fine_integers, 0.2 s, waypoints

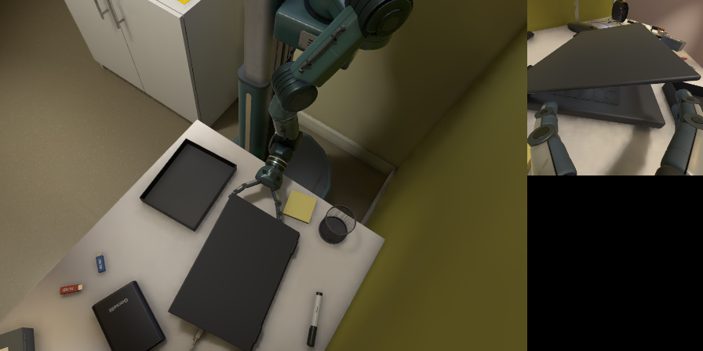R 95 -409 49, 7 -96 -27, -96 -14 25, 106, tips 0 -75 115, 10 74 116, -10 74 116. Camera 240 -726 976, -17 41 -90, 87 49 6
9478,-40882,4931,15897,-11322,9435,10590,0,-7542,11508,967,7425,11610,-967,7397,11576

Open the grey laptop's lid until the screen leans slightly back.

9694,-42640,4889,15873,-11357,9400,10590,0,-7714,11374,967,7555,11514,-967,7519,11476
